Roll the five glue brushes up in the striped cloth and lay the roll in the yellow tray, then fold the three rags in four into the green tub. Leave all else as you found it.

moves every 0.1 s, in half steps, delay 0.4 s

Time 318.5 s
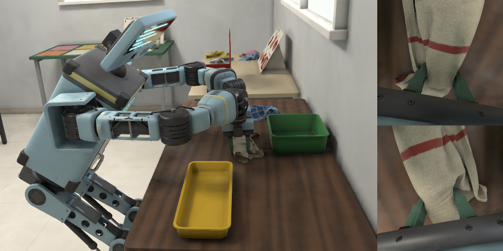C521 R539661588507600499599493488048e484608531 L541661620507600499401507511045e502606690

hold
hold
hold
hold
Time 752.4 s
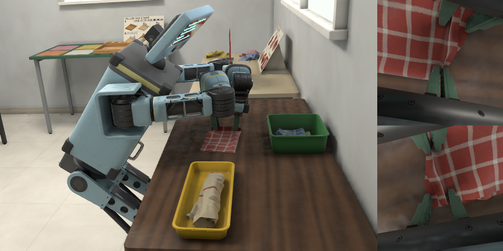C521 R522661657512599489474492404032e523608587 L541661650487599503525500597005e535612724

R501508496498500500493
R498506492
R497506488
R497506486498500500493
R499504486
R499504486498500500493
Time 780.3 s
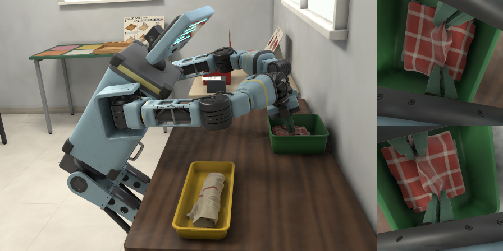C521 R590647602536593510593466484004e515602543 L587646622509598485401511510004e535593692

R498504499498502499500 L498510500500502502500
L498514500500502502500
R498502499499500496500 L500514500500500502500
R498504499 L504514499
R498506499499500496500 L506514499500500502500
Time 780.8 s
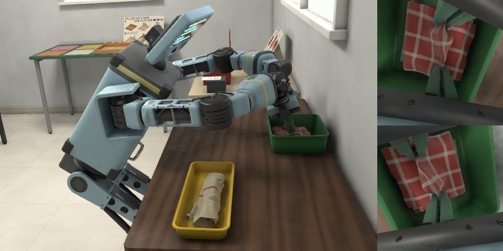C521 R591647602536593510593466484004e515602543 L587646622508599485401510510004e535593692

R498504500499502496500 L506514501
R500502500499502496500 L504510501
R500500498499500496500 L504508501
R500500498
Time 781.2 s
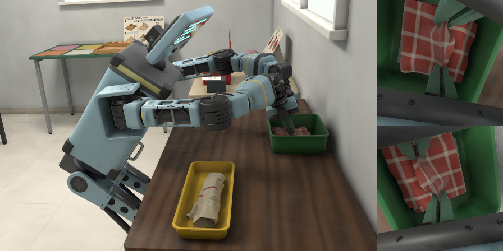C521 R590648602538592508592463484004e515603542 L588649622507599485401509511004e536595691

R500500498500500498500
hold
hold
R492498502500500500538
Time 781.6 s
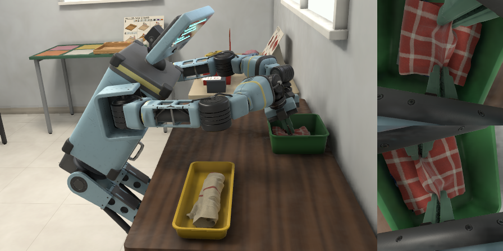C521 R590648602541591507590461484004e515603542 L589651622507599485401508511004e536597690

R484500502
R480500503
R482502502
R482500502e494492491
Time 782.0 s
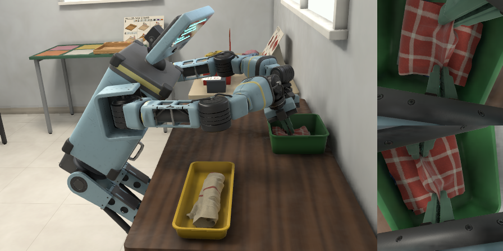C521 R590648602542591507590460484004e514603541 L589651622507599485401508511004e536597690

R482498502
R484488502
R487484499
R494486499
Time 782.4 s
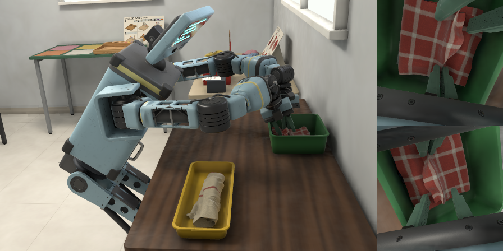C521 R586648602542591507590460484042e513603539 L589651622507599485401508511004e536597690

hold
hold
R500500500
hold
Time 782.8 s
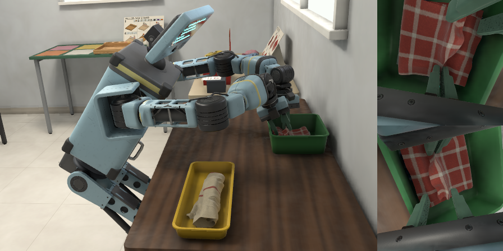C521 R583646602542591507590460484042e512601538 L589651622507599485401508511004e536597690

L500502500
L500504500
hold
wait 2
L494500499500500500534
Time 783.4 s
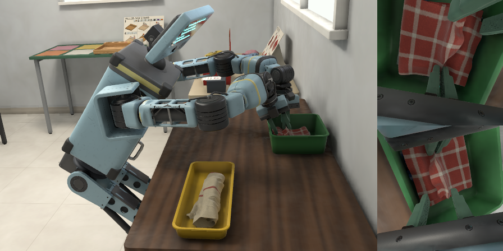C521 R582646602542591507590460484042e512601538 L589651622507599485401508511004e536597690

L488502501
L486502501
L486500503
L486500501
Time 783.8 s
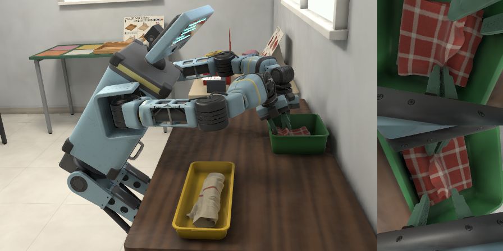C521 R582646602542591507590460484042e512601538 L589652622507599485401508511004e536597690

L488500501
hold
L498500500
hold
